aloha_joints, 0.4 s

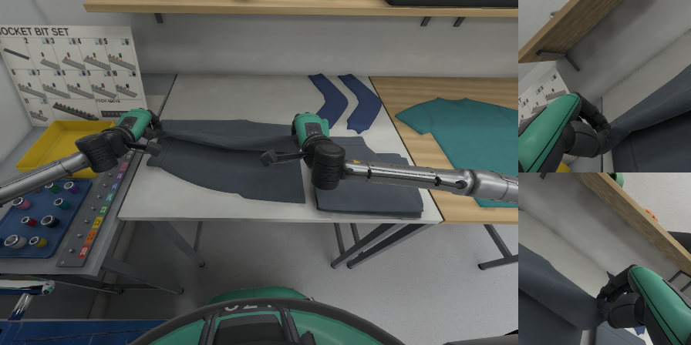R joints 59 55 -84 126 -8 -75 92, 504 -147 918, 49 -4 -87, 87 -8 49, 0, tips 18 50 120, 22 60 126, 5 53 123, -12 51 122, -27 52 109. L joints 50 62 -69 101 -3 -29 79, 600 251 880, 49 -7 -87, -86 12 -49, 0, tips 12 -48 121, 17 -60 126, 3 -58 125, -13 -52 122, -27 -54 109. Torso joints 281. Base. Head -5 50. Camera 113 -7 1325, 57 -6 -82, -9 -100 1
[0.868, 1.089, -1.204, 1.771, -0.049, -0.515, 1.387, 0.00, 0.012, -0.048, 0.121, 0.017, -0.060, 0.126, 0.003, -0.058, 0.125, -0.013, -0.052, 0.122, -0.027, -0.054, 0.109, 1.027, 0.965, -1.465, 2.199, -0.138, -1.307, 1.598, 0.00, 0.018, 0.050, 0.120, 0.022, 0.060, 0.126, 0.005, 0.053, 0.123, -0.012, 0.051, 0.122, -0.027, 0.052, 0.109, 0.281, 0.000, 0.000, 0.000, -0.088, 0.871]

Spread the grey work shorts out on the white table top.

[0.817, 1.107, -1.193, 1.770, -0.110, -0.463, 1.422, 0.00, 0.020, -0.075, 0.105, 0.020, -0.036, 0.116, 0.004, -0.048, 0.121, -0.013, -0.052, 0.122, -0.027, -0.055, 0.109, 0.967, 0.967, -1.546, 2.232, -0.258, -1.353, 1.672, 0.00, 0.020, 0.075, 0.105, 0.020, 0.035, 0.116, 0.005, 0.047, 0.120, -0.012, 0.052, 0.122, -0.027, 0.053, 0.109, 0.281, 0.000, 0.000, 0.000, -0.088, 0.871]
